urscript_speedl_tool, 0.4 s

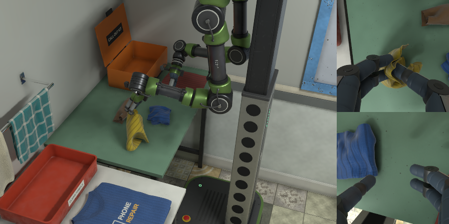R 20 1313 1916, -22 96 -19, 16 23 96, 49, tips 0 -34 145, 12 33 146, -12 33 147. L -160 1202 1595, -37 92 13, 52 8 85, 0, tips 0 5 141, 12 -8 145, -12 -8 145. Base. Camera 1401, 1 60 80, 100 -1 0

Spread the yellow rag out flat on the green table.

speedl(in_tool([0.000, 0.000, 0.000, 0.00, 0.00, 0.00]), a=5) # right
rq_move(155) # right
set_thumb([0.000, 0.000, 0.000]) # right
set_index([0.000, 0.000, 0.000]) # right
set_middle([0.000, 0.000, 0.000]) # right
speedl(in_tool([0.121, -0.009, -0.055, 0.03, 0.15, -0.06]), a=5) # left
rq_move(255) # left
set_thumb([0.000, 0.000, 0.000]) # left
set_index([0.000, 0.000, 0.000]) # left
set_middle([0.000, 0.000, 0.000]) # left
set_base([0.000, 0.000, 0.000])
